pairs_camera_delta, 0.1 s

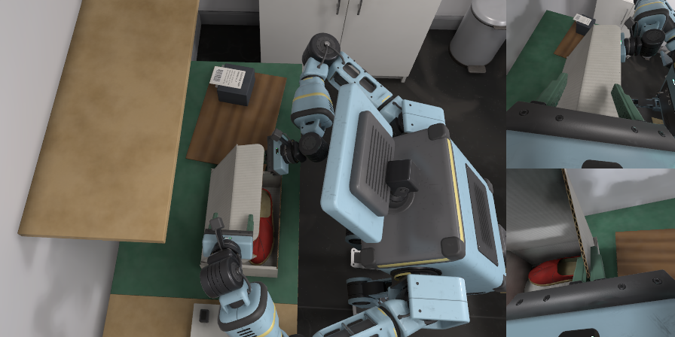R -14 -23 1409, -88 18 44, 1 -92 40, 3. L -50 125 1165, 8 -49 87, 100 4 -6, 76. Base. Camera 1465, -4 -42 -91

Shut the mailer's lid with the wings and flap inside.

R: position x=+0 y=+0 z=+0 rotation rx=-0.1 ry=-0.2 rz=-0.1 grip=+1 | L: position x=+0 y=+3 z=+5 rotation rx=+0.1 ry=-0.3 rz=+0.0 | base forward=+0 left=+0 turn_left=+0.0
